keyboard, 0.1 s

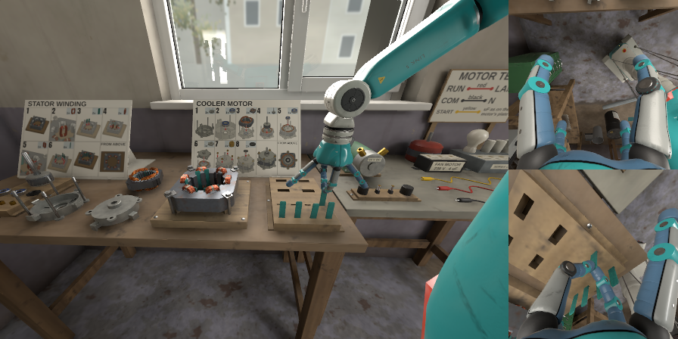R 184 237 372, 0 100 1, -4 1 -100, 0, tips 0 -6 123, 95 0 110, 0 4 123, -94 0 111. L -382 -128 88, 0 100 0, 75 0 66, 126, tips 0 73 123, 73 0 123, 0 -73 123, -73 0 123. Head -41 26. Camera 291, 0 44 90, 100 0 0

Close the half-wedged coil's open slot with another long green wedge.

R> a1 r19 q3 index -2 0 1 ring 2 0 2
